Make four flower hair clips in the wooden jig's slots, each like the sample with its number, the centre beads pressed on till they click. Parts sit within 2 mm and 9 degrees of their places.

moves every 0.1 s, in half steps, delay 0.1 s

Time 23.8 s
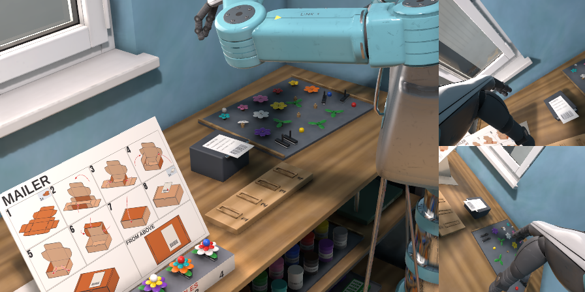C529 R580676673500600500411500545096t515488623i521606624m504606625e672647663 L498641621500600500589500455096t515512623i521394624m504394625e508611540

hold
B500499504
B499496514
B499493527
B498490539
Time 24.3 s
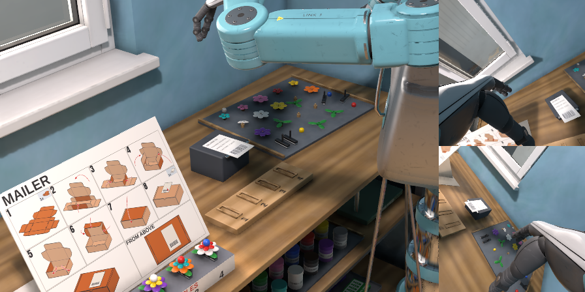C529 R576676672500600500409500541096t515488623i521606624m504606625e669647666 L497641618500600500591500459096t515512623i521394624m504394625e509611537

B498487551
B498484560
B498482567
B498481571
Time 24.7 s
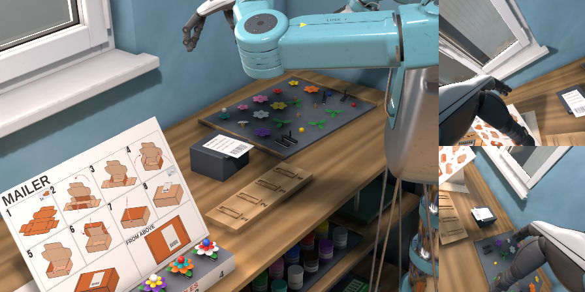C529 R558676669500600500402500521096t515488623i521606624m504606625e652647680 L492641599500600500598500478096t515512623i521394624m504394625e519611524

B497481574
B497481573
B498482570
B498484564
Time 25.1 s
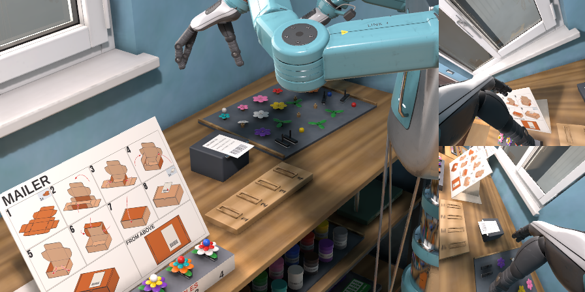C529 R540676661500600500400500499096t515488623i521606624m504606625e629647693 L490641578500600500600500500096t515512623i521394624m504394625e534611511

B498486556
B498488546
B499491534
B499494521
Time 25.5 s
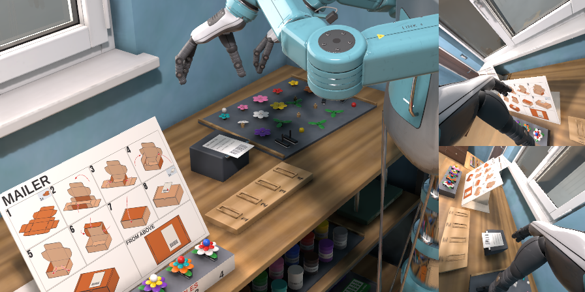C529 R531676655500600500401500487096t515488623i521606624m504606625e612647698 L492641567500600500599500512096t515512623i521394624m504394625e545611504

B500498508
hold
hold
hold
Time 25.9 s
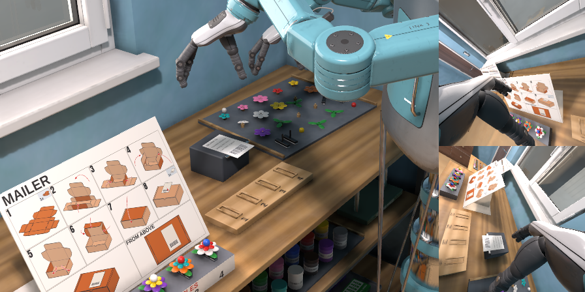C529 R529676654500600500401500486096t515488623i521606624m504606625e611647699 L492642565500600500599500514096t515512623i521394624m504394625e546611504

hold
hold
Ri499500500m500493500
Ri497500500m500467494
Ri495500500m501445473
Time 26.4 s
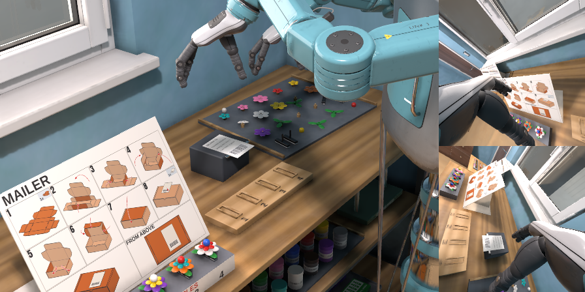C529 R529676654500600500401500486096t515488623i521606624m504601625e611647699 L492642566500600500599500514096t515512623i521394624m504394625e546611504

Ri495500500m502450457
Rm502473461
hold
hold
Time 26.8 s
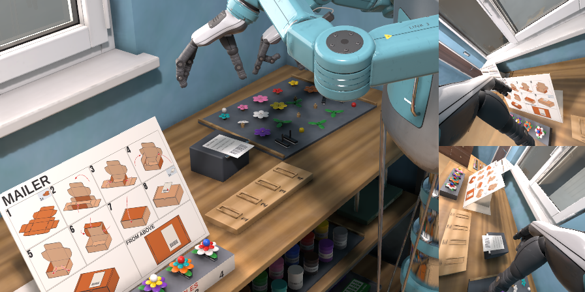C529 R529676654500600500401500486072t515488623i515605624m506544581e611647699 L492641566500600500599500514096t515512623i521394624m504394625e546611504

Rm500500495
hold
hold
hold
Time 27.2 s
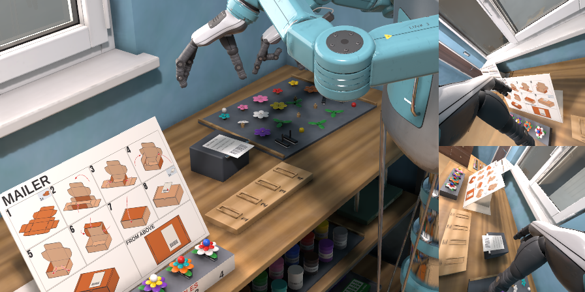C529 R529676654500600500401500486072t515488623i515605624m506544575e611647699 L492642566500600500599500514096t515512623i521394624m504394625e546611504

R501510506500504500500t500502501i500494502 L507502486
R504522512500508500500t500507502i500487502 L515506467
R504528515500514500500t500512501i500484501 L524508442
R503528517500522500500t500512501i500489500 L534510424500502500500
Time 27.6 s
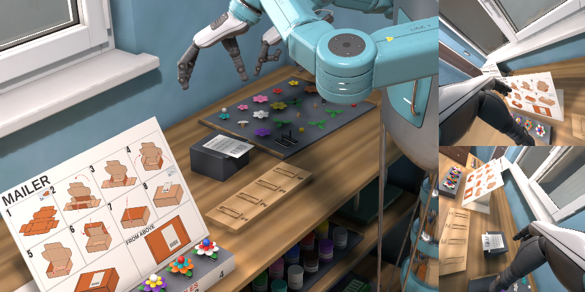C529 R530679657500600500400500492059t515494624i515592626m506544575e614649697 L494642559500600500599500514096t515512623i521394624m504394625e548613497

R503530517500528500500t500510500i500491500 L540514411500504500500
R505532518500530500500i500496500 L540516407
R507534519502532501500t500504499i500496500 L541514405499504497500e555508409
R506534521503532499500t500501500i500500499 L541514405499504497500e562502409
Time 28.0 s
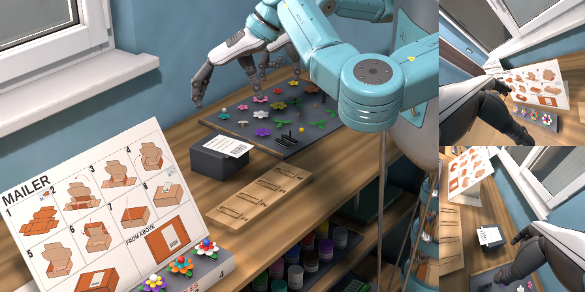C529 R531685660500600499400500510045t515504625i515585626m506544575e618654691 L502645542499600500599501512096t515512623i521394624m504394625e557616478

R504532519501532498500t500508500i500490499m500500498 L542514403500504500500e572502413
R502532518500532500500t500499499i500499500m500500499 L541514405500504500500e578500418
R505532518500532500500t500501499 L543514406
R505534518500532500500t500500499i500502501m500500501 L543514406499504497500
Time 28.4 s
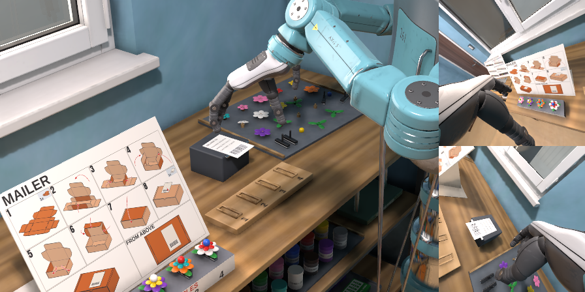C529 R532693664500600499407500536041t515507624i515581625m506544573e621660684 L512648520499600500600501508096t515512623i521394624m504394625e574616460

R504532519502532501500t500503500i500502500 L541516405
R504534519502530501500 L542516403500504500500
R505532518500530500500 L542514403500504500500
R505532518500532500500t500501500 L541512405500504500500
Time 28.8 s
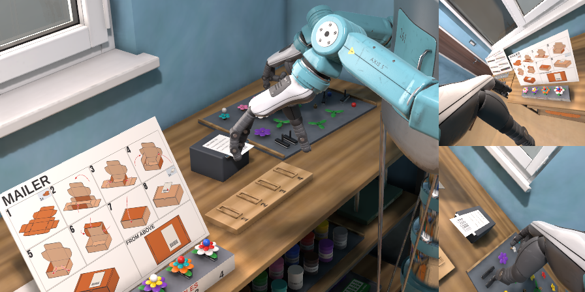C529 R532699668500600500415500553039t515510624i515583625m506544574e622664677 L520651502500600500600500506096t515512623i521394624m504394625e596613448

R504534519501532498500 L541514405500504500500
R504534519501530498500 L541516405
R504534519500528500500 L540514411500502500500
R506534521502524501500 L537512419
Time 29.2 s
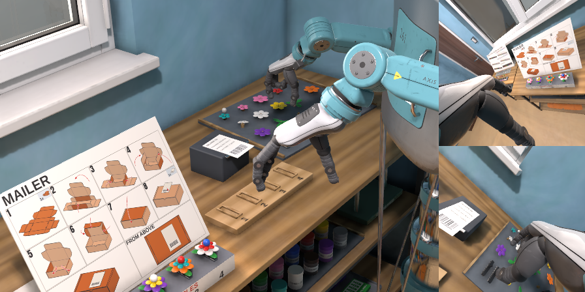C529 R533706672500600499430501571038t515510624i515583625m506544574e622668669 L529654482500600500600500503096t515512623i521394624m504394625e617605444

R504532519502516501500e502502489 L526508438
R504526515 L518506459
R502516508 L509504479
hold
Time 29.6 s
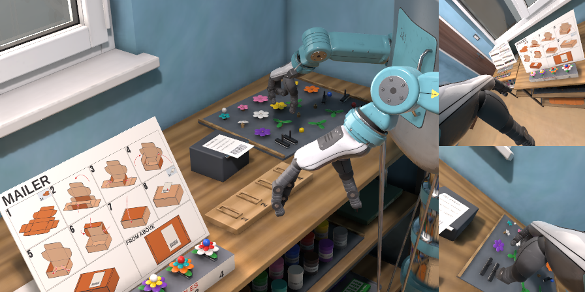C529 R534712675500600500437500578038t515510624i515583625m506544574e623668668 L534656471500600500600500503096t515512623i521394624m504394625e626600444

R500500500
hold
L500500500500502500500
hold
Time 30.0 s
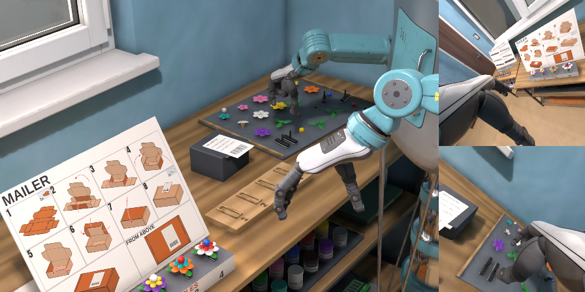C529 R534712675500600500437500577038t515510624i515583625m506544574e623668668 L534656471500600500600500502096t515512623i521394624m504394625e626600444

hold
hold
R500506500e500510486 L500506500
R500518500e502532458 L498518499e496516499
R500536500e500554438 L498536499499500497500e496528499
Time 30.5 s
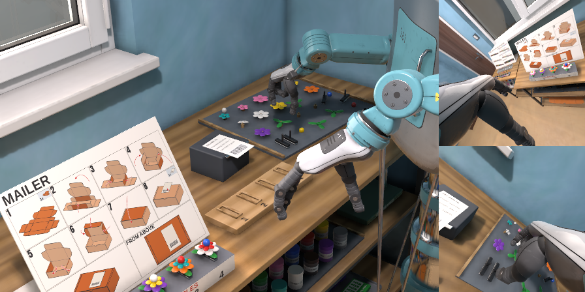C529 R534713676500600500437500577038t515510624i515583625m506544574e623671664 L534657471500600500600500502096t515512623i521394624m504394625e626601444

R500548500501500498500e499562432 L498550499e494534498
R500554500e496560433 L499556502e496532499
R500550500500500500500e495554439 L499548502e497528501
R500544500e493552442 L502542501e500524500
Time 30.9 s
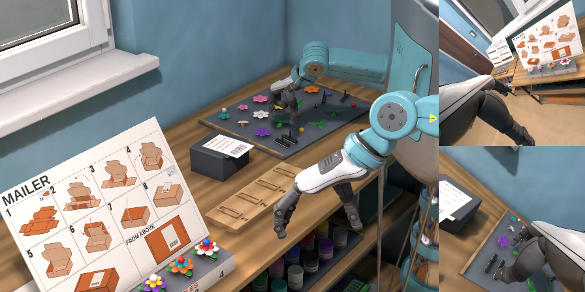C529 R534724675501600500437500577038t515510624i515583625m506544574e623683651 L534667471501600500600499502096t515512623i521394624m504394625e624608444

R498530499e489550447 L501528498e502520501
Re490534453 L500514500e503506502
L500502500499500502500e502498501
L502498501
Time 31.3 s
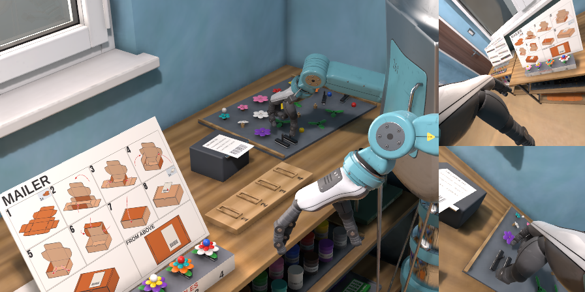C529 R534729675500600500437500577038t515510624i515583625m506544574e621691642 L534672470501600500600499502096t515512623i521394624m504394625e625610444

hold
hold
hold
R500504500
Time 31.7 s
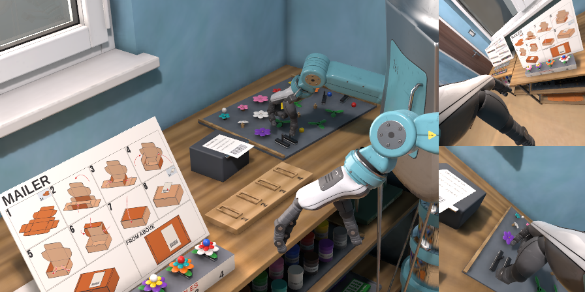C529 R534729675500600500437500577038t515510624i515583625m506544574e621690642 L534672471500600499600500502096t515512623i521394624m504394625e625610444

R500508500e503498507
R500510500e506498516
R499512502e507496519
R499512502e507496519
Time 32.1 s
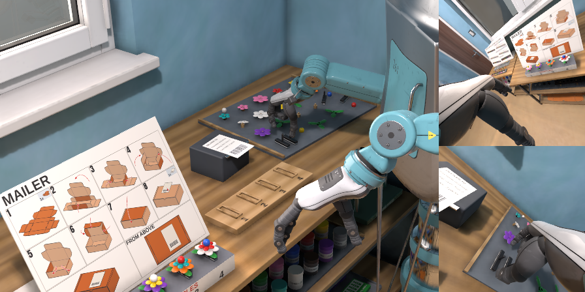C529 R534731676500600500437500577038t515510624i515583625m506544574e622690645 L534672471500600500600500502096t515512623i521394624m504394625e625610444

R500512500e507496519
R500512500e507498519
R500512500e505498518
R500510500e504496519
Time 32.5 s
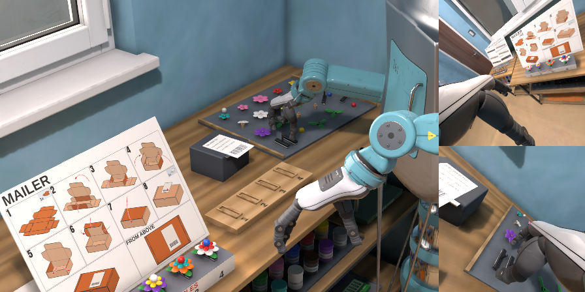C529 R534733676500600500437500577038t515510624i515583625m506544574e622689648 L534672471500600500600500502096t515512623i521394624m504394625e625610444

R500512500e504496519
R499512502e504496519
R500512500e502496518
R500510500e502494518
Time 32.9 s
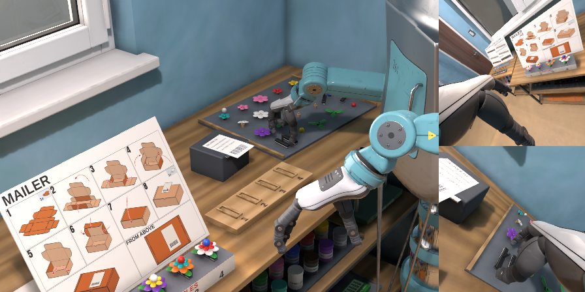C529 R534735676500600500437500577038t515510624i515583625m506544574e623688652 L534672471500600500600500502096t515512623i521394624m504394625e625610444

R500512500e502494518
R500512500e502496518
R500512500e502496518
R500512500e501496517
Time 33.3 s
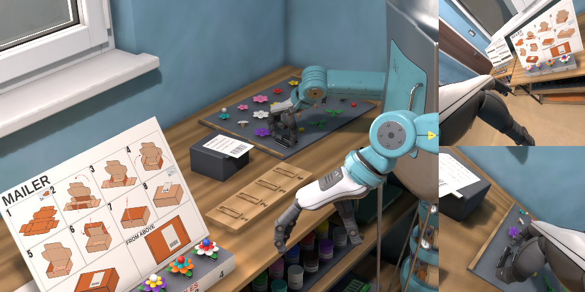C529 R534738676500600500437500577038t515510624i515583625m506544574e623687656 L534672471500600500600500502096t515512623i521394624m504394625e625610444

R500512500e501494517
R500510500e501494517
R500510500e501496517
R500512500e500498514
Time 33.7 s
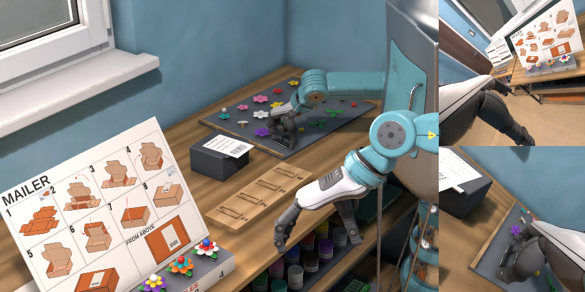C529 R534740676500600500437500577038t515510624i515583625m506544574e623686660 L534672471500600500600500502096t515512623i521394624m504394625e625610444

R500500500e499500497
hold
R500500500
hold
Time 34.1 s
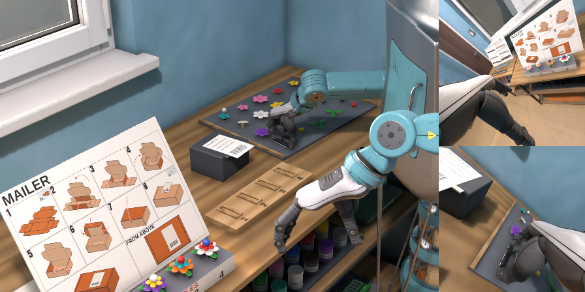C529 R534740676500600500437500577038t515510624i515583625m506544574e623686660 L534672471500600499600500502096t515512623i521394624m504394625e625610444

hold
hold
R501498498
R501494498
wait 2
